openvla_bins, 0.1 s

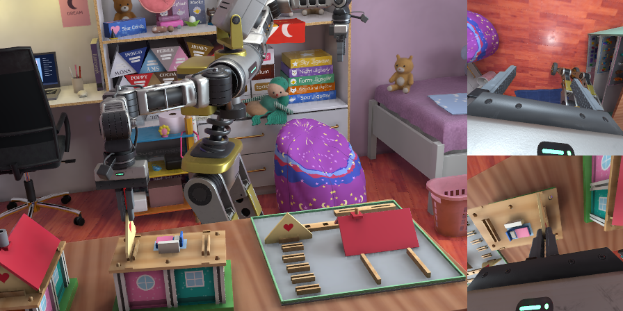R -239 134 1281, 6 95 31, -100 7 -2, 5. L 410 -383 2166, 6 93 36, -24 37 -90, 110. Base. Camera 1608, -6 -93 -36

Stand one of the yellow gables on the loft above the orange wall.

129 129 129 128 130 129 1 128 128 128 128 128 128 255 128 128 128
